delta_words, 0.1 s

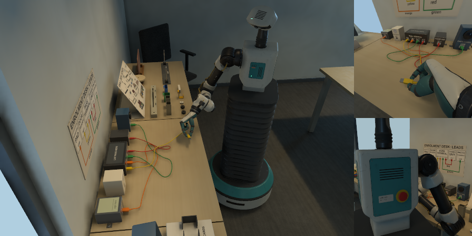R 53 976 1214, 11 77 -62, -98 -1 -19, 2, tips 15 35 124, 16 60 125, 7 45 62, -10 43 56, -22 42 51. Base. Camera 1048, -1 58 82, 100 1 0

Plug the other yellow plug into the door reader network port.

R left 2 away 4 cw 8 close 2t502516494i502484494m500500500r500499500l500500500 B500500500
